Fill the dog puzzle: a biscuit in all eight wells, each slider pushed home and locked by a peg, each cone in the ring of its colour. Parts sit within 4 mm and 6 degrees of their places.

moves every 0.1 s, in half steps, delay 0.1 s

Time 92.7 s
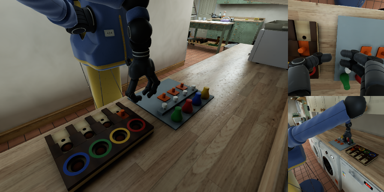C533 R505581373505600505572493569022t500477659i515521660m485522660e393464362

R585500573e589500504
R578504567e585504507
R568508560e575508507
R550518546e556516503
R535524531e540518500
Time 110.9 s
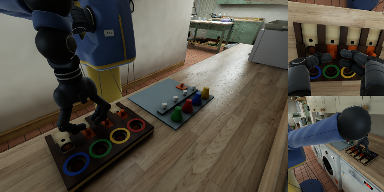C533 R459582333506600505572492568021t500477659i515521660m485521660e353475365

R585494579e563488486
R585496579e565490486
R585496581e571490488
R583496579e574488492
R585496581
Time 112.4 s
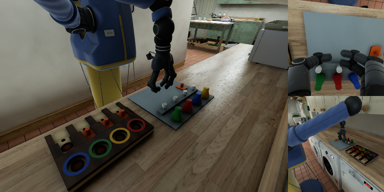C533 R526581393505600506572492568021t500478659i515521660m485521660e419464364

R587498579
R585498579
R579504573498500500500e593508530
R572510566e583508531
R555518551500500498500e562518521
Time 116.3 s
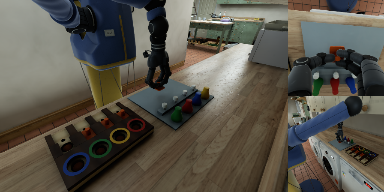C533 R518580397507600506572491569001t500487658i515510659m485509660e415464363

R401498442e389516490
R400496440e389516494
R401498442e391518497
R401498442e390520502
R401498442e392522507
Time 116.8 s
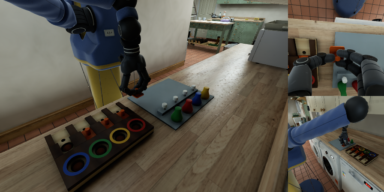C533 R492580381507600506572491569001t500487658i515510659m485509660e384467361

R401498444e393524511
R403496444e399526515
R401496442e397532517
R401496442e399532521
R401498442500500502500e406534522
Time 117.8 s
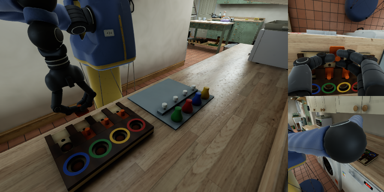C533 R439581349507600506572491569001t500487658i515510659m485509660e331484372

R417510451e448526525
R436520461498500502500e462520519
R458524474e475516512
R479520486
R494514497
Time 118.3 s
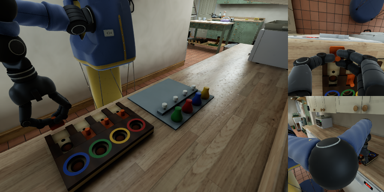C533 R422586338506600506572491569001t500487658i515510659m485509660e318490378

R498506502
hold
hold
hold
hold
hold
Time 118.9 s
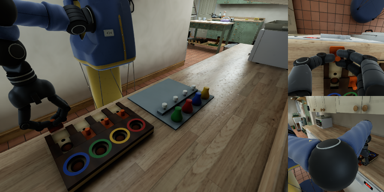C533 R421587338506600505572492569001t500487658i515510659m485509660e318491378

hold
hold
hold
R502496504
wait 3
R506496495500502500500
R515496487500504500500
R524498478500504500500
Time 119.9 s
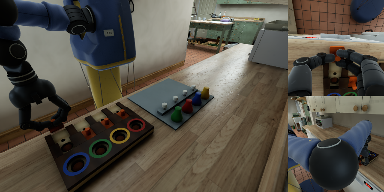C533 R422587338506600505573492568001t500487658i515510659m485509660e319491377

R530500473
R531500469
R533500467
R535498465e544482480
R537496465e545478482
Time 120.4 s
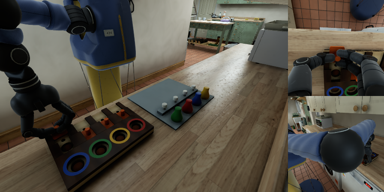C533 R429588330505600506574492567001t500487658i515510659m485509660e328487373

R539496464
R537498465
R535496465
R530494471
R522496480
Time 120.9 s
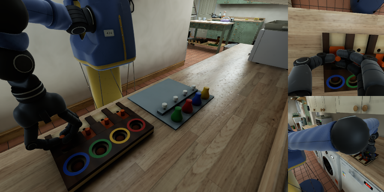C533 R439588319505600506574492567000t500487658i515511659m485509659e341482368

R513496489
hold
hold
hold
R500496504t500503498i500497499m500499499
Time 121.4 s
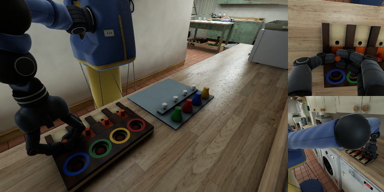C533 R442588316506600506574492567000t500487658i515511659m485509659e344481366

Rt500497500i500504500m500506500
Rt500490501i500511501m500513501
R500494504t500488502i500513501m500515501
R500482504t500490500i500511500m500512500
R500470504t500495500i500505500m500506500e502488502
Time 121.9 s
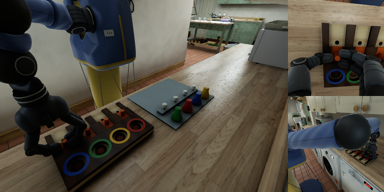C533 R442588316506600505574492567018t500479659i515519660m485519660e344481366

R509464509m500502500e506484501
R521466516e514484499
R549472532498500500500e528486494
R576480547e543486488
R591488558498498498500e555486485
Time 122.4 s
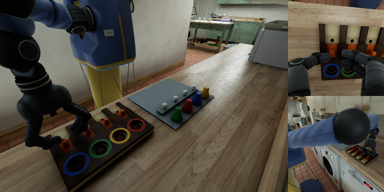C533 R447581319506600505574492567028t500474659i515524660m485525660e347477367

R596492560e557488485
R594494560498500498500e561488485
R596496560498500496500e563488486
R596498562e565488488
R596498562498498496500
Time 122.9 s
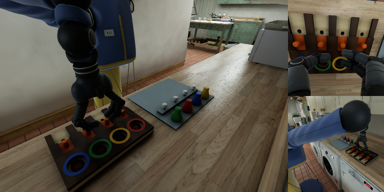C533 R471580334507600503573493568028t500474659i515524660m485525660e363472363

R596496562
R596496560498500496500e575496489
R598496562498500496500e578492493
R596496560498498496500e580492495
R596498562498498496500e582496497
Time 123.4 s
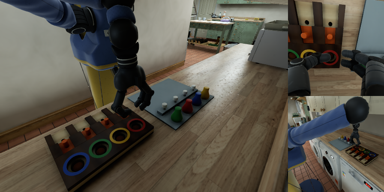C533 R497580350509600501573493568028t500474659i515524660m485525660e383468361

R593498558e582498499
R585502555498500498500e578500501
R574504548e570502502
R555510537e548508500
R538512525500498496500e532512499
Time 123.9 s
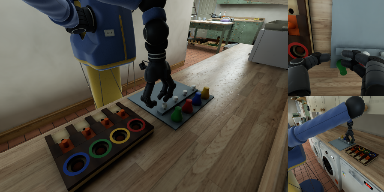C533 R520581364510599499572493569028t500474659i515524660m485525660e406466361

R517514515e516514497
R505510506500500498500
R500504502
hold
hold
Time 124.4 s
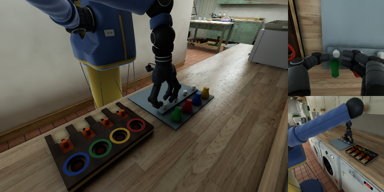C533 R525584367511599499572492569028t500474659i515524660m485525660e410467361

hold
hold
R500508502t500506500i500495500m500495500
R500518502
R500520504t500506500i500495500m500495500
R500518504i500495500m500495500
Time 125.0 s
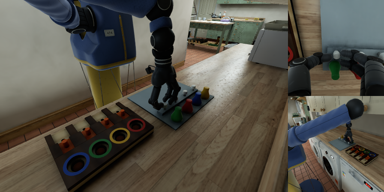C533 R525587367512599499572492569019t500479659i515520660m485521660e411469361

R498512504t500503500i500495500m500495500
Rt500503500i500495500m500495500
R500498502t500503500i500495500m500495500
Rt500500498i500499499m500499499
Rt500502497i500498498m500498498
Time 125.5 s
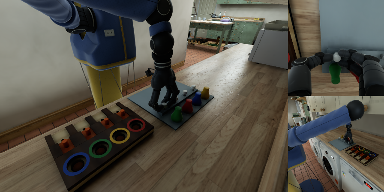C533 R525589367512599499572492569011t500482660i515515661m485515661e411471360

R500496502t500505496i500497497m500497497
R500482504
R496466504t500506498i500496499m500496499
R484456501t500505498i500496499m500496499
R466456499
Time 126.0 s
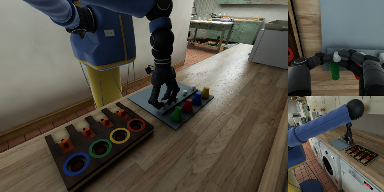C533 R525585367512599499572492569010t500483658i515514659m485515659e410469361

R433464494t500505498i500495498m500495498e434484502
R405476490e408492500
R391486490e394506499
R387494490e390518500
R391498490e392520503
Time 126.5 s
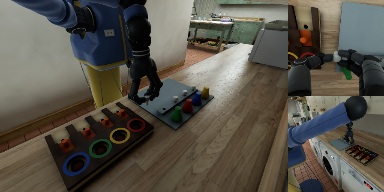C533 R503579364512599499572492569009t500483658i515514660m485515660e390466361

R391502490e392520507
R405502492
R421506493
R445514495
R468518497
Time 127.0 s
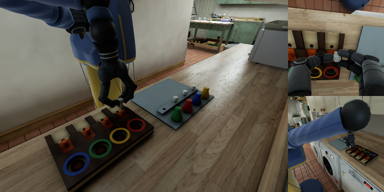C533 R478580361512599499572492569009t500483658i515514660m485515660e363471363

R486516501
R496512504
hold
R500500502
hold
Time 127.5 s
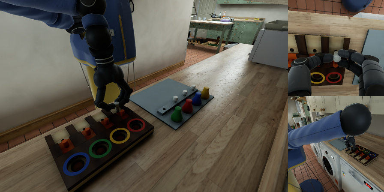C533 R475584361512599499572492569009t500483658i515514660m485515660e359475363

hold
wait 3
R500498504
R501500506
R501504506
R500508504
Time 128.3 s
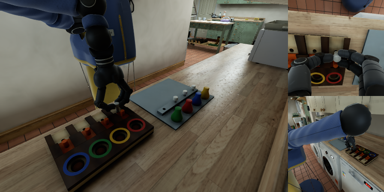C533 R475585361512599499572492569009t500483658i515514660m485515660e359475363

R500510502
R500508502
R500508502
R500508504e500502500
R500504504
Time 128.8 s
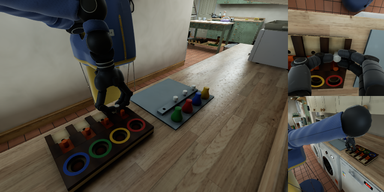C533 R475588361511599499572492569009t500483658i515514660m485515660e360476362

hold
hold
R500498502t500503499i500497499m500496499
R500500502t500501500i500499500m500499500
Rt500499500i500501500m500501500
Rt500498500i500503500m500503500
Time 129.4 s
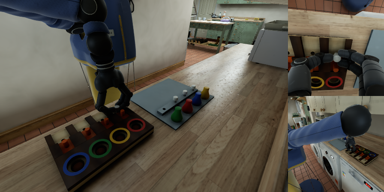C533 R475589361512599499572492569010t500482658i515514660m485515660e360476362

Rt500496500i500504500m500504500
R500496504t500494500i500507500m500506500
R500484504t500493500i500508500m500507500
R502472504t500496500
R508464505m500503500
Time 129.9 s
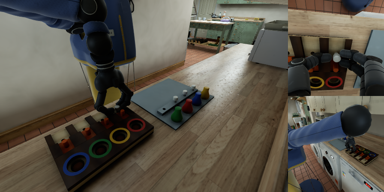C533 R475588361512599499572492569023t500476659i515521660m485521660e360476363

R521466508
R548470516
R577478525e576474491
R595486532e598472491
R601492533e602480491
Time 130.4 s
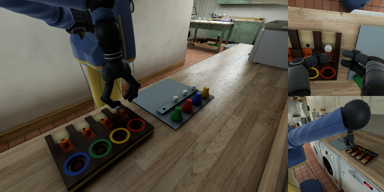C533 R485580364512599499572492569028t500474659i515524660m485524660e369470362

R601494535e602488493
R599496533e600492497
R599498533e600498499
R603496535e603498503
R601496535e601498507
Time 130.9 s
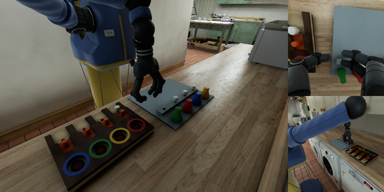C533 R511580372511599499572493569028t500474659i515524660m485524660e397465361

R597500534e597502510
R585502529e581506509
R572504524
R552510518
R535514513
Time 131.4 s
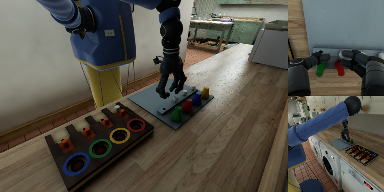C533 R535581379511599499572493569028t500474659i515524660m485524660e421464364

R517514509
R505510506
R500504502
hold
hold
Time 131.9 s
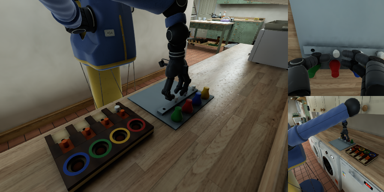C533 R540584381512599499572492569028t500474659i515524660m485524660e426467364

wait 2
R500508504t500507500i500495500m500495500
R498518504
R498522504i500495500m500495500
R500518502t500503500i500495500m500495500
R500510502t500502500i500495500m500495500
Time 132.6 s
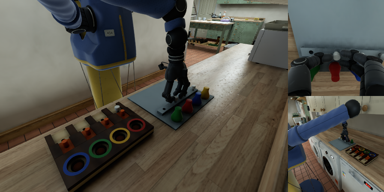C533 R540588381512599499572492569016t500481659i515519660m485519660e427469364

R500504502t500502500i500495500m500495500
R500500504t500498500i500495500m500495500
Rt500500499i500500499m500499499
Rt500503498i500499499m500499499
R500496502t500506497i500498498m500498498
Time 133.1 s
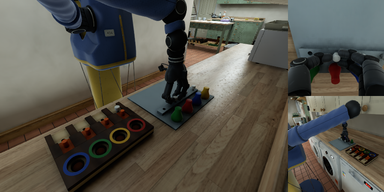C533 R540589381512599499572492569012t500480658i515515660m485514660e427470363

R500482502m500497498e503488506
R496466502t500506498i500496498m500495498
R484446501t500505498
R466436499
R435444494i500495498
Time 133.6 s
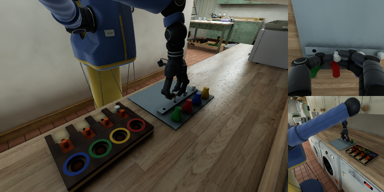C533 R538582380512599499572492569010t500483658i515515659m485515660e425466364

R409462490e411486492
R392480487500500502500e399494491
R388488486e393502491
R390496484e391512492
R394498479e389518494
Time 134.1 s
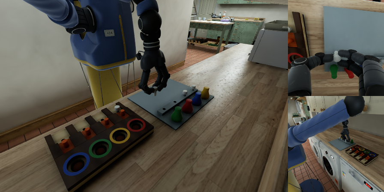C533 R512575377512599499572492569009t500483658i515514659m485514660e400462363

R391500471e387522498
R392498463e388522504
R400496455e392522507
R403498448e398528509
R408498440e405530510
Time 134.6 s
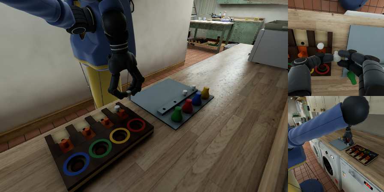C533 R485575366512599499572492569009t500483658i515514659m485515660e371467363

R416502435e415532512
R422510437e427530512
R431518444e439534509
R455528464e462530503
R474534480e482528498
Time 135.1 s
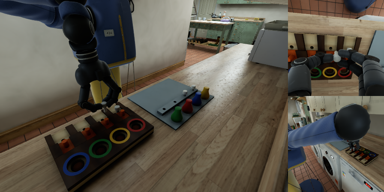C533 R464578350512599499572492569009t500483658i515514659m485515660e349475366

R491528493e494518497
R498516500e498510498
R500506504e498508498
Re498506498
hold
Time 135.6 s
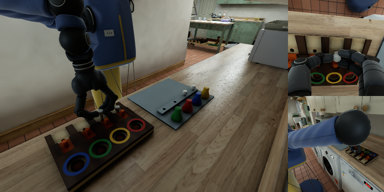C533 R462584348511599499572493569009t500483658i515514659m485515660e347478366

hold
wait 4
R502500502
R502504502
R502508502
R500508502
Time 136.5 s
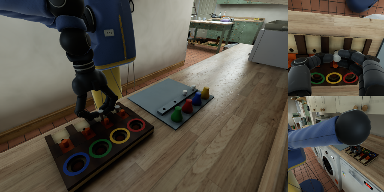C533 R462585348511599499572493569009t500483658i515514659m485515660e347479366

R500508502
R500508504
R500508504
R500504502
R500500502
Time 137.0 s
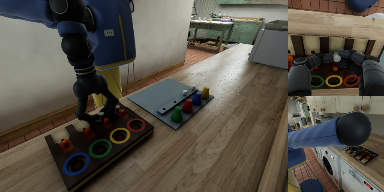C533 R462588348511599499572493569009t500483658i515514659m485515660e348480365

hold
hold
R500498504t500503499i500497499m500496498
R500500504t500501500i500499500m500499500
Rt500499500i500501500m500501500
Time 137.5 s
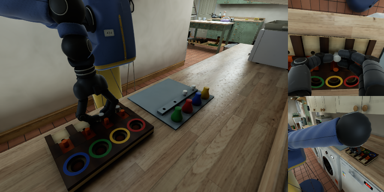C533 R462588348511599499572493569009t500483658i515514659m485515660e348480365

Rt500498500i500503500m500503500
Rt500496500i500504500m500504500
R500496502t500494500i500506500m500507500
R500482502t500493500i500507500m500508500
R502468504t500496500m500505500
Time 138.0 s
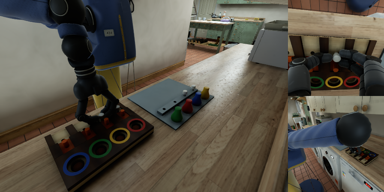C533 R462589348511599499572493569018t500478658i515518660m485519660e348480365

R513462511e504482504
R528464518e522480498
R559472531e551474489
R586482543e577472483
R603488553e597472481
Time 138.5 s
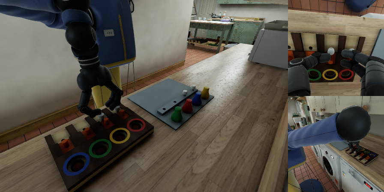C533 R468581351511599498572493569027t500474658i515524660m485524660e353475365

R603494555e599478483
R605494555e601480487
R603496553e599488489
R603496555e602490493
R605496557e604490497
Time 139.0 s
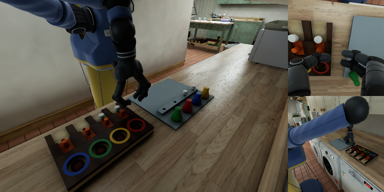C533 R495580365510599499572493569027t500474658i515524660m485524660e381468361

R605498555e604492501
R605496555e607494505
R603496555e601498507
R603498555e604500513
R605498555e604502517
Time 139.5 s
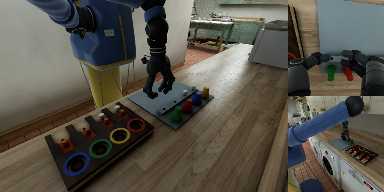C533 R523580379510599499572493569027t500474658i515524660m485524660e410464363

R603498555e606504521
R593500550e592506520
R582504543e580510519
R563510533e564514515
R542514524
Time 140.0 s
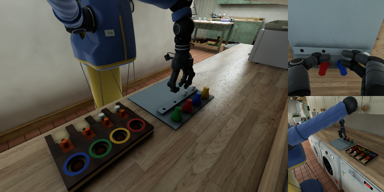C533 R548581392511599499572493569027t500474658i515524660m485524660e437464369

R521514514
R507512505
hold
R500500504
hold
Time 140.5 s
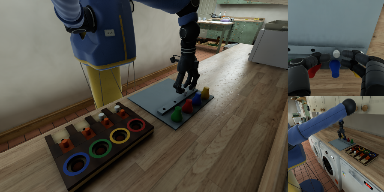C533 R554584394511599499572493569027t500474658i515524660m485524660e443466370

hold
hold
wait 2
R500508502t500506501i500496501m500496500
R500518502m500495500
R500522502t500506500i500495500m500495500
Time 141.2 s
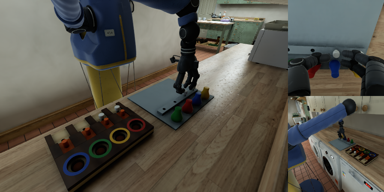C533 R554585395511599499572492569026t500475658i515523660m485523660e443467369

R500518502t500504500i500495500m500495500
R500512502i500495500m500495500
Rt500503500i500495500m500495500
R500500504t500498500i500495500m500495500
Rt500500499i500499499m500499499
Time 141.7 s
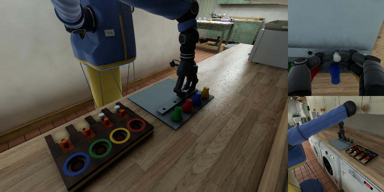C533 R554590394511599499572492569012t500482659i515516661m485516660e444470369

Rt500503497i500498498m500498498
R498496502t500506497i500498498m500498498
R498482502t500506497i500497498
R496464502t500506498i500496499m500496499e492480505
R484444499i500495498m500496498e476468504
